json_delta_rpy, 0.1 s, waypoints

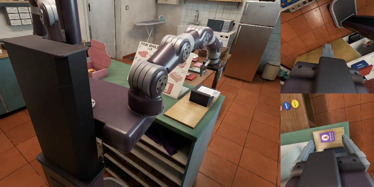R 692 -331 129, 36 -5 -93, -15 -99 -1, 94. L 143 472 131, -15 -18 -97, -63 -74 23, 0. Base. Camera -394 -396 551, 77 40 -50, 48 -88 4

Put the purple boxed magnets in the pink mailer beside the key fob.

{"right": {"position": {"x": -0.4, "y": -0.1, "z": 0.1}, "rotation": {"roll": -0.1, "pitch": -0.3, "yaw": 0.0}}, "left": {"position": {"x": -0.1, "y": 0.1, "z": -0.1}, "rotation": {"roll": 0.0, "pitch": 0.0, "yaw": -0.7}}, "base": {"forward": 0.0, "left": -0.7, "turn_left": 0.0}}
